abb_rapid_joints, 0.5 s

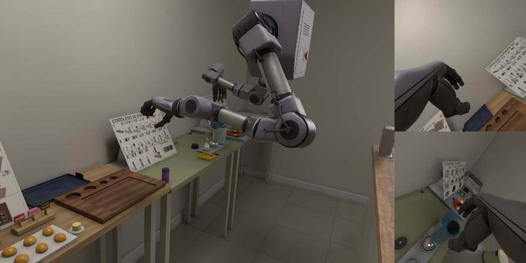R joints 21 29 87 -9 -97 70, 501 -563 1113, 2 -2 -100, 18 -98 2, 63, tips 15 8 124, 24 86 125, 5 85 125, -14 86 122, -36 85 110. L joints -40 17 139 0 -19 5, 370 280 1145, 67 -2 -74, -72 22 -66, 40, tips 15 -19 124, 23 -74 125, 5 -75 125, -13 -75 122, -34 -75 109. Torso joints 648. Base. Camera -277 1158 1393, 45 -86 -26, -88 -48 6
T_ROB_R: MoveAbsJ [20.8,28.5,87.0,-9.4,-96.6,70.1], vmax, fine, tool0;
T_ROB_R: g_MoveTo 62.6;
T_ROB_R: Set_thumb [14.9,7.9,124.4];
T_ROB_R: Set_index [24.0,85.6,125.1];
T_ROB_R: Set_middle [5.0,85.4,125.2];
T_ROB_R: Set_ring [-14.2,85.8,122.0];
T_ROB_R: Set_little [-36.1,85.4,109.5];
T_ROB_L: MoveAbsJ [-40.1,17.2,138.8,0.1,-19.2,5.5], vmax, fine, tool0;
T_ROB_L: g_MoveTo 40.5;
T_ROB_L: Set_thumb [15.2,-19.0,124.1];
T_ROB_L: Set_index [22.9,-74.3,125.4];
T_ROB_L: Set_middle [5.0,-74.6,125.3];
T_ROB_L: Set_ring [-13.2,-74.7,121.8];
T_ROB_L: Set_little [-33.9,-75.0,109.5];
Set_torso [647.8];
Set_base [0.0,0.0,0.0];

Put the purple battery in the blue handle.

T_ROB_R: MoveAbsJ [21.0,28.7,87.1,-8.9,-97.0,69.4], vmax, fine, tool0;
T_ROB_R: g_MoveTo 63.0;
T_ROB_R: Set_thumb [15.0,8.1,124.4];
T_ROB_R: Set_index [24.2,86.5,125.1];
T_ROB_R: Set_middle [5.0,85.6,125.1];
T_ROB_R: Set_ring [-14.3,84.9,122.0];
T_ROB_R: Set_little [-35.7,85.4,109.6];
T_ROB_L: MoveAbsJ [-40.1,17.2,138.8,0.2,-19.2,5.3], vmax, fine, tool0;
T_ROB_L: g_MoveTo 40.3;
T_ROB_L: Set_thumb [15.2,-18.9,124.1];
T_ROB_L: Set_index [22.7,-73.8,125.3];
T_ROB_L: Set_middle [5.0,-74.0,125.3];
T_ROB_L: Set_ring [-13.6,-75.1,121.7];
T_ROB_L: Set_little [-34.0,-75.2,109.5];
Set_base [0.1,-0.1,0.0];
